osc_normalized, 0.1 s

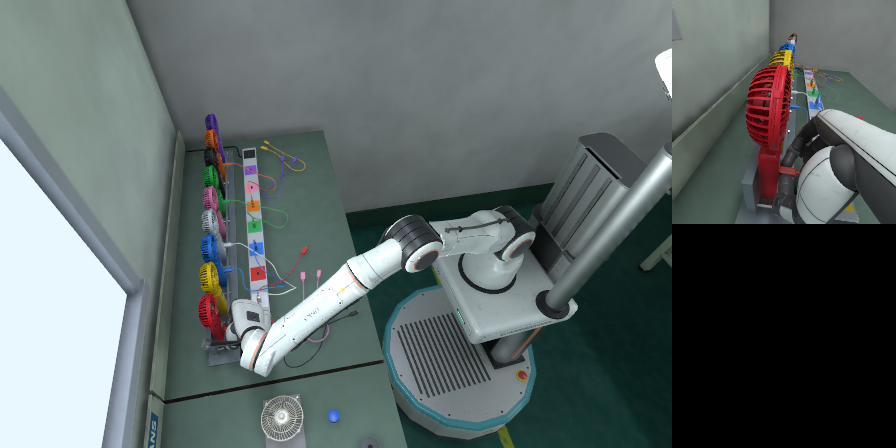R 848 -20 62, 48 -17 -86, -26 -96 4, 0, tips 21 53 152, 25 85 157, 9 64 89, -15 61 80, -31 59 73. Base. Camera 663 539 1137, -15 -62 -77, -97 25 -1

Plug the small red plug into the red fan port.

[-0.009, 0.004, 0.022, 0.000, 0.000, 0.000, 0.88, 0.007, -0.023, 0.004, -0.003, 0.014, -0.001, 0.000, -0.003, 0.025, -0.003, -0.010, 0.023, -0.006, -0.001, 0.016, 0.000, 0.000, 0.000]
